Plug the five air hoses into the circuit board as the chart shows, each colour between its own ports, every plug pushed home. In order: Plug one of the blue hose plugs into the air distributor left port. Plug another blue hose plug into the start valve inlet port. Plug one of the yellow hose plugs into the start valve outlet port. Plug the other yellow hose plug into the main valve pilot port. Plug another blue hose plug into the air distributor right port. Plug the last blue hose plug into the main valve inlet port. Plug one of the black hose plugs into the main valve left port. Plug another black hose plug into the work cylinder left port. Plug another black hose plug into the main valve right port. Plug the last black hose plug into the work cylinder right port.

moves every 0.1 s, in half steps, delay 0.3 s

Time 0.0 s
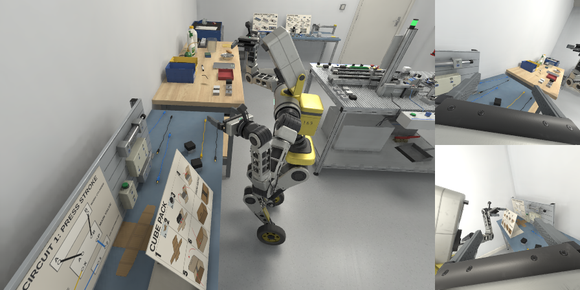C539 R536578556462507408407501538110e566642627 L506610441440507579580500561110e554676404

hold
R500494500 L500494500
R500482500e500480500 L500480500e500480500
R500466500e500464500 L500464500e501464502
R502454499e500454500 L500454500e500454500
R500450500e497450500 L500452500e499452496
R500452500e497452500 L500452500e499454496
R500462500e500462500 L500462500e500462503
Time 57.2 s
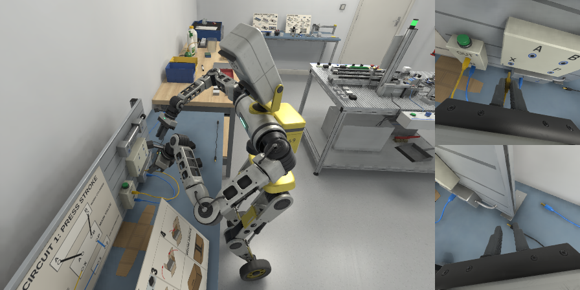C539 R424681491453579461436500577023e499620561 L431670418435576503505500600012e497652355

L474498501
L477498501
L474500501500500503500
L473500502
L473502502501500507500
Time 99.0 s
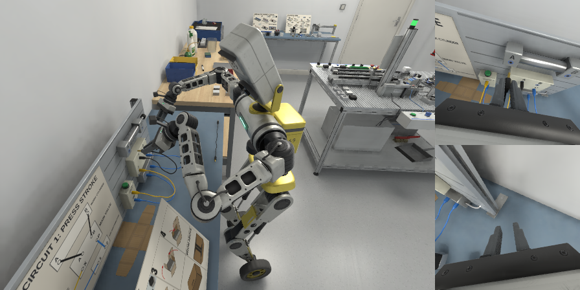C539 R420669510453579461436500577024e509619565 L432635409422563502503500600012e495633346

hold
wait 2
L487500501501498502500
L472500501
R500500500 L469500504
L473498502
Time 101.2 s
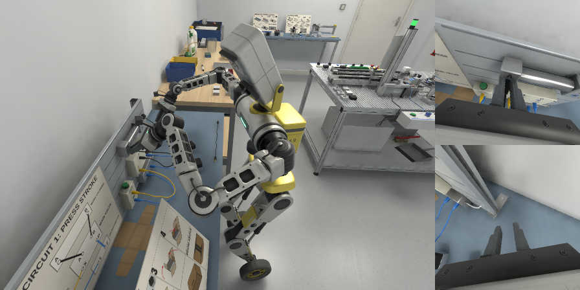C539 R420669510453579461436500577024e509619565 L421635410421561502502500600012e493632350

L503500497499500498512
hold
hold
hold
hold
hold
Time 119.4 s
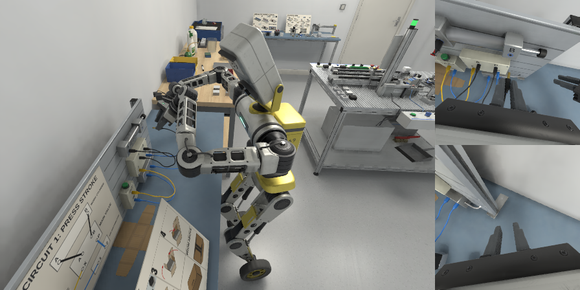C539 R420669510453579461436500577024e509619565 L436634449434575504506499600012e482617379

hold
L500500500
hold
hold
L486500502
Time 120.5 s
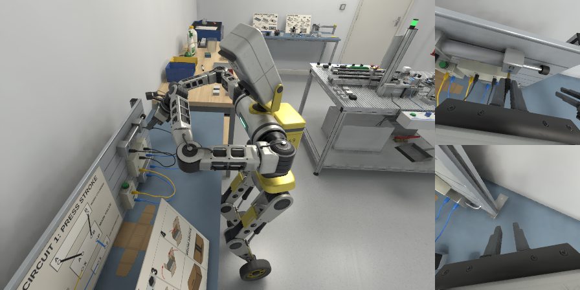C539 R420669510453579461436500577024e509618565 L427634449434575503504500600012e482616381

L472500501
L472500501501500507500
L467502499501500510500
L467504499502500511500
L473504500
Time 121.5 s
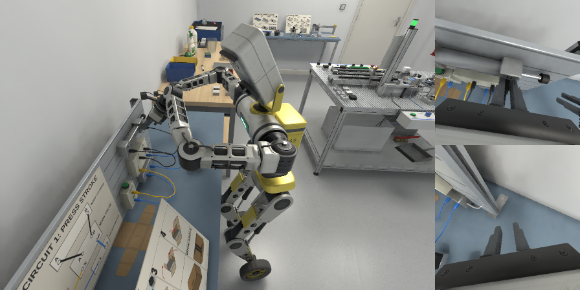C539 R420668510452579461436499577024e509618565 L423635449433574503504500600012e482616383

L502500499500500500500
hold
hold
R500500500500500500516 L500500500500500500512
hold
hold
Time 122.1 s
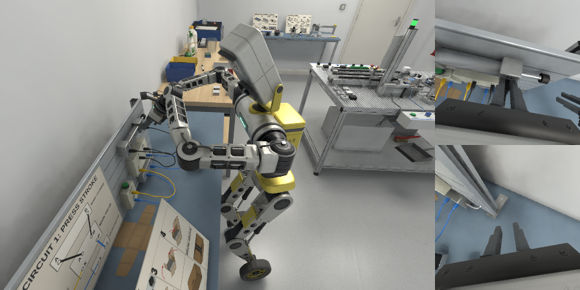C539 R420669510453579461436500577024e509618565 L423635449433574503505500600012e482615382

hold
R505490490 L507488499
R512474471497496500500 L520464499
R521456448494494500500 L535448485
R529442430493492498500 L549444462498502501500
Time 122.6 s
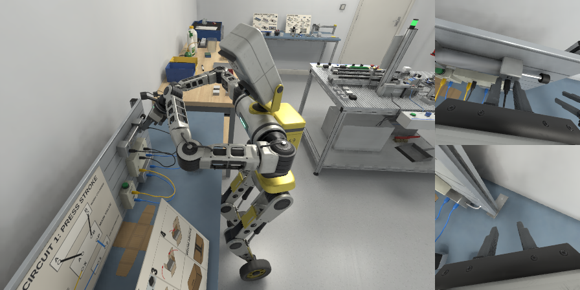C539 R420668509453579461436500577040e509618565 L423634449433574503505500600024e482615382

R533432416493488498500 L551460431500506503500
R536426407492486499500 L546490404500510506500
R538426401490486498500e468482485 L539516386498510504500
R537430399489486496500e458474479 L536526383498510504500
R534432396489482496500 L535530382498508504500
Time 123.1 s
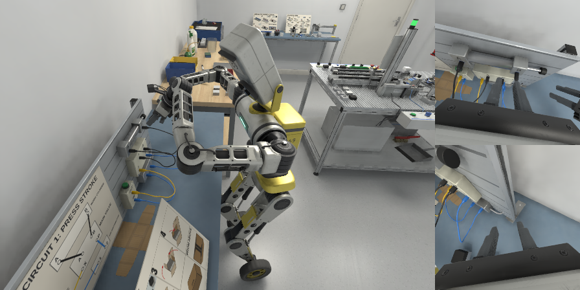C539 R428652490457576452429505570040e506616564 L435623436431572506509500600024e484612367

R534438393489480496500 L535532382498506501500
R532442390488478495500 L538528382497504497500
R530450389486478493500 L542522381498498491500
R528458386486476493500e436470442 L548520384498494489500
R525466383488474492500 L553520387498494486500
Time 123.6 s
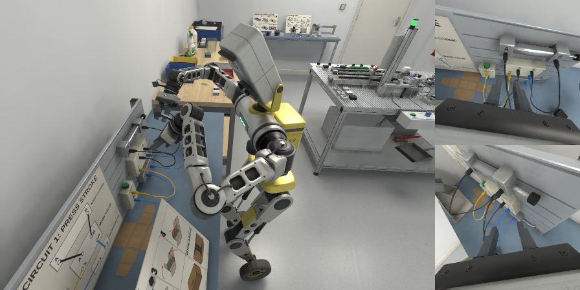C539 R438634461470572438419514556040e491610556 L446630404430571510516502599024e501622336

R525474380489474491500 L557526389500496484500
R524482378488474489500 L559532391501500489500
R521490378488474489500 L560538395502504493500
R520498379489476488500 L559540398500508494500
R518504378489480488500 L561542399500512497500
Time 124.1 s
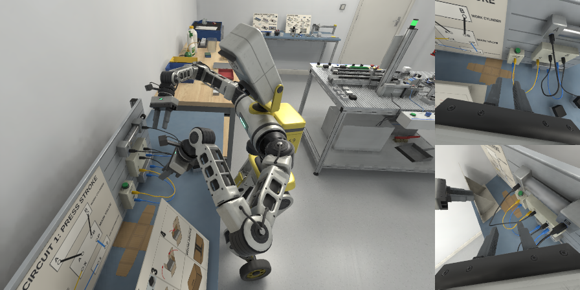C539 R445626429492566426410527534040e473604536 L460637373438578507513501599024e532625316

R515508378491482487500 L562542401500514500500
R517514379492484488500e469514389 L560540405500514500500e647428531
R515518381494486490500 L554536413500512500500e604446537
R514522379495490488500 L545530427500510503500e571466533
R514526379495492488500 L534524444498510501500
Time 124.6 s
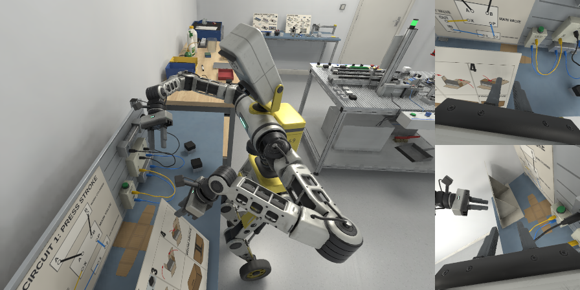C539 R451627395515560421409540513040e461608507 L477649347441580515524500597024e578610315

R516528388496492490500 L522516465
R515532399496494493500
R514532419496498495500
R511528443499500498500
R505518466
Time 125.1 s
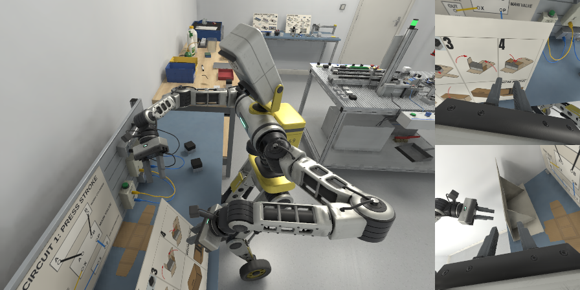C539 R456634364529555421413550503040e462615475 L485654334442579518530500595024e589605321

R502508487
R500502497
hold
hold
hold
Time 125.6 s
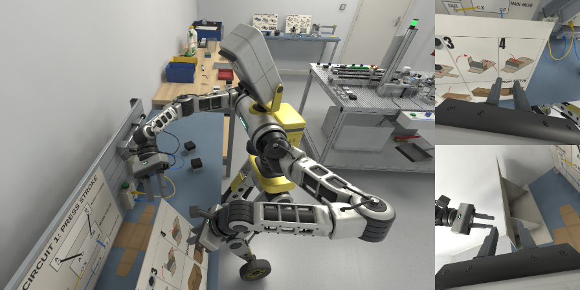C539 R458638355529554421414550502040e465617466 L485654334442579518530500595024e589605321

R505514482
R512528463
R516532457
R512524463
R509518474 L500500500
R507514481
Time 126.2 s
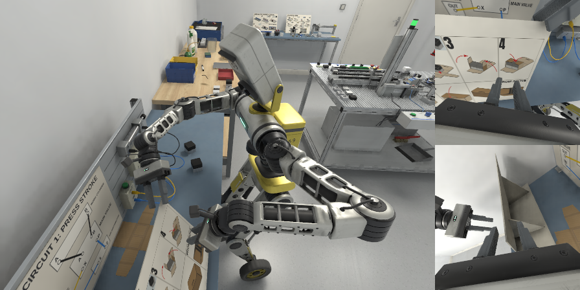C539 R460643349529554421414550502040e468619460 L485654334442579518530500595024e589605321

hold
hold
hold
R500500500500500500460
hold
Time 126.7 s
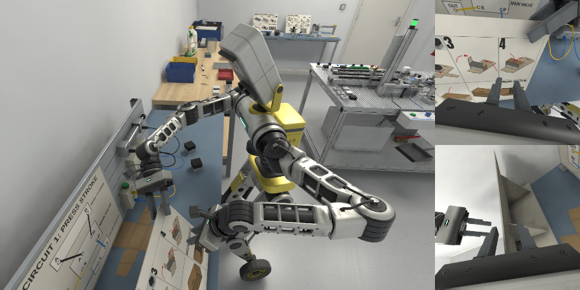C539 R461646345529554421414550502040e471621455 L485654334442579518530500595024e589605321

hold
hold
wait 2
R502502514
R506502532
R510502555500500500500
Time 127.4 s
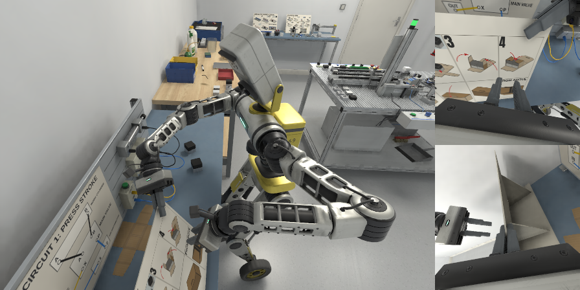C539 R462645345529554421414550502003e471621455 L485654334442579518530500595024e589605321

R515502572
R517502586
R518502596
R517502602500500500500
R514502604
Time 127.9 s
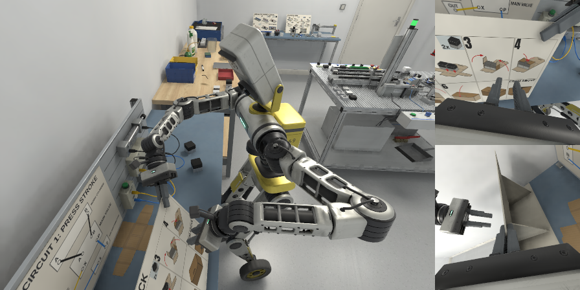C539 R464645357528554420413550503003e463620474 L485654334442579518530500595024e589605321

R511502604
R510502600
R508502588e510496587
R505502575
R502502560
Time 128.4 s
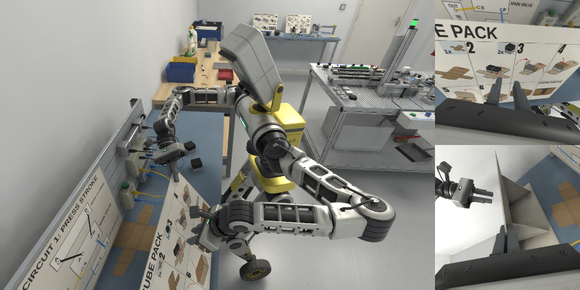C539 R467645385528554420414550504003e460619503 L485654334442579518530500595024e589605321

R501502547
R502502533
R501502523
R501502513
hold
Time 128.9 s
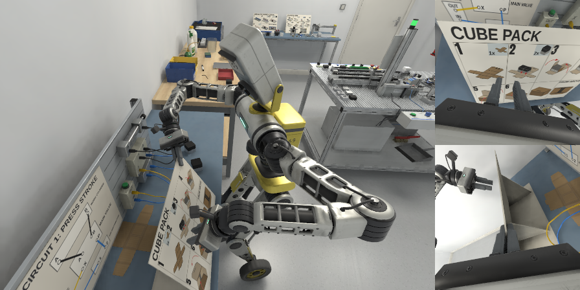C539 R468645402528554420414550503003e463619518 L485654334442579518530500595024e589605321

hold
hold
R500502500500500500537
hold
hold
hold
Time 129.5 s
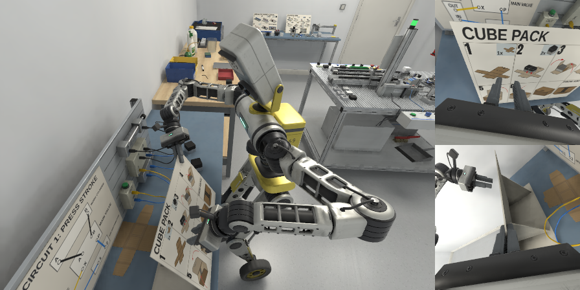C539 R468645404528554420414550503003e464619519 L485654334442579518530500595024e589605321

R496492511
R488478532
R481460554
R477442574500498500500
R492426555499494498500
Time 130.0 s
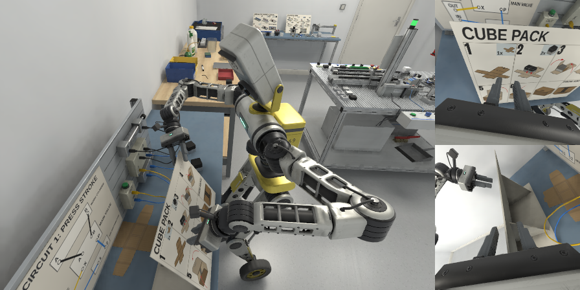C539 R468645406528554420414550503040e465619522 L485654334442579518530500595024e589605321

R524412506496490498500
R547414462
R555432439500500500500
R549454441501506502500e489446457
R538468456503508500500e496448469
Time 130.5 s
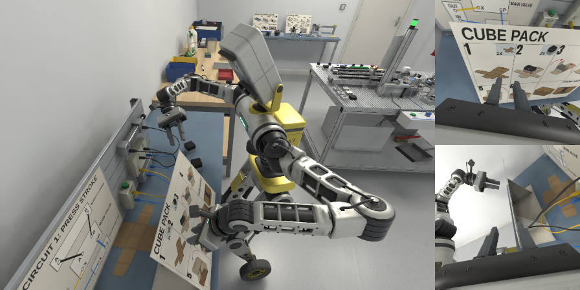C539 R468626416532552421414551499040e467612526 L485654334442579518530500595024e589605321

R525478473503506500500
hold
R500498497
hold
hold
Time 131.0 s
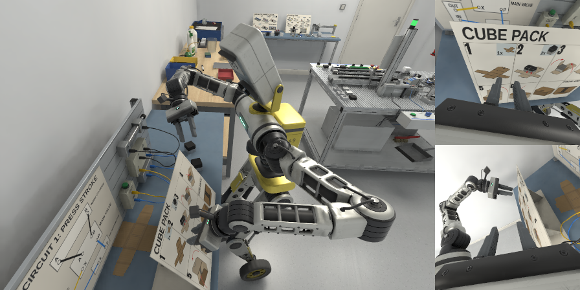C539 R479615404528554421414550504040e465601518 L485654334442579518530500595024e589605321

hold
hold
hold
hold
hold
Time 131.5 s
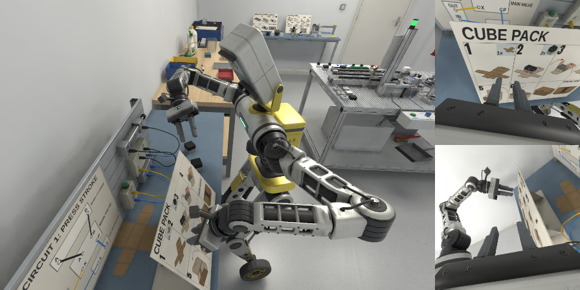C539 R478615404528554420414550504040e465601518 L485654334442579518530500595024e589605321

hold
hold
hold
hold
hold
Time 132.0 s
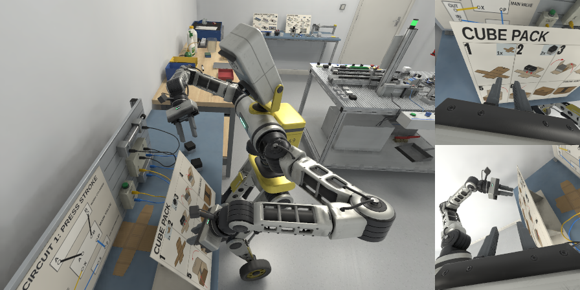C539 R478615404528554420414550503040e465601518 L485654334442579518530500595024e589605321

done
